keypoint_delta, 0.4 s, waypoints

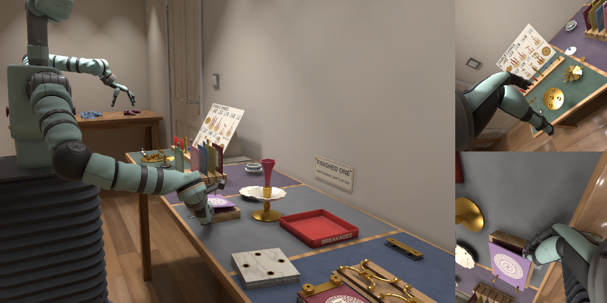R -52 433 1062, 20 18 96, 1 98 -18, 0, tips 12 35 104, 17 44 105, 2 44 105. L -508 184 1795, 0 100 0, -88 0 -47, 81, tips 13 10 103, 18 -89 104, 3 -90 105. Base. Camera 1289, 0 23 97, 100 0 0

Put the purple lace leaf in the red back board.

R498501498500497501501497501t503531482i499479488m502489493 L500500500500500499500500499 B500500500
